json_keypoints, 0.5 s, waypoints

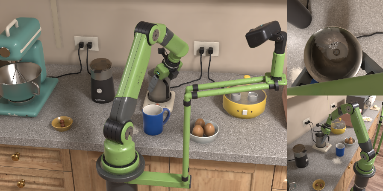R 451 -78 90, 30 37 -88, 78 -62 0, 88. Camera -1269 -299 1076, 85 14 -51, 15 -99 -2
{"arm": {"points": [415.1, -122.7, 195.1, 408.8, -44.6, 89.3, 493.4, -112.1, 89.8]}}

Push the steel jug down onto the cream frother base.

{"arm": {"points": [415.3, -122.7, 193.1, 402.6, -39.7, 87.3, 499.6, -117.0, 87.7]}}
